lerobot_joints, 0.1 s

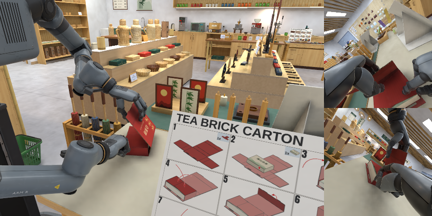R joints 22 32 -68 80 -52 20 78, 410 89 17, 9 44 -89, 18 87 45, 0, tips 35 77 94, 30 110 121, 6 40 65, -13 38 60. L joints -6 56 -50 130 -23 -67 84, 426 191 122, 22 3 -97, -96 -15 -22, 29, tips 17 -27 123, 26 -73 125, 6 -72 124, -15 -71 121. Torso joints 764. Base. Camera 690 -467 473, -21 89 -40, 97 23 1
{"right_j1.pos": 22.2, "right_j2.pos": 31.8, "right_j3.pos": -68.4, "right_j4.pos": 79.5, "right_j5.pos": -51.9, "right_j6.pos": 19.6, "right_j7.pos": 78.1, "right_grip.pos": 0, "right_thumb_x.pos": 35.3, "right_thumb_y.pos": 77.3, "right_thumb_z.pos": 94.4, "right_index_x.pos": 29.5, "right_index_y.pos": 110.2, "right_index_z.pos": 120.7, "right_middle_x.pos": 5.6, "right_middle_y.pos": 40.1, "right_middle_z.pos": 64.9, "right_ring_x.pos": -13.0, "right_ring_y.pos": 37.7, "right_ring_z.pos": 59.6, "left_j1.pos": -5.9, "left_j2.pos": 55.8, "left_j3.pos": -50.0, "left_j4.pos": 130.2, "left_j5.pos": -22.9, "left_j6.pos": -67.2, "left_j7.pos": 83.6, "left_grip.pos": 30, "left_thumb_x.pos": 16.8, "left_thumb_y.pos": -27.2, "left_thumb_z.pos": 123.4, "left_index_x.pos": 25.9, "left_index_y.pos": -73.4, "left_index_z.pos": 124.6, "left_middle_x.pos": 5.6, "left_middle_y.pos": -72.0, "left_middle_z.pos": 124.3, "left_ring_x.pos": -14.7, "left_ring_y.pos": -70.8, "left_ring_z.pos": 121.3, "t1.pos": 763.9, "forward.pos": 0.0, "left.pos": 0.0, "turn_left.pos": 0.0}

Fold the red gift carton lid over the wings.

{"right_j1.pos": 22.9, "right_j2.pos": 32.0, "right_j3.pos": -69.1, "right_j4.pos": 79.6, "right_j5.pos": -52.2, "right_j6.pos": 19.0, "right_j7.pos": 79.1, "right_grip.pos": 0, "right_thumb_x.pos": 35.3, "right_thumb_y.pos": 77.4, "right_thumb_z.pos": 94.6, "right_index_x.pos": 29.5, "right_index_y.pos": 104.3, "right_index_z.pos": 122.5, "right_middle_x.pos": 5.6, "right_middle_y.pos": 40.2, "right_middle_z.pos": 64.9, "right_ring_x.pos": -12.9, "right_ring_y.pos": 37.7, "right_ring_z.pos": 59.5, "left_j1.pos": -6.9, "left_j2.pos": 56.1, "left_j3.pos": -51.4, "left_j4.pos": 129.9, "left_j5.pos": -25.1, "left_j6.pos": -66.9, "left_j7.pos": 85.3, "left_grip.pos": 69, "left_thumb_x.pos": 16.8, "left_thumb_y.pos": -6.8, "left_thumb_z.pos": 123.4, "left_index_x.pos": 27.9, "left_index_y.pos": -92.9, "left_index_z.pos": 124.5, "left_middle_x.pos": 5.6, "left_middle_y.pos": -94.4, "left_middle_z.pos": 121.9, "left_ring_x.pos": -16.2, "left_ring_y.pos": -87.5, "left_ring_z.pos": 121.2, "t1.pos": 763.4, "forward.pos": 0.0, "left.pos": 0.0, "turn_left.pos": 0.0}
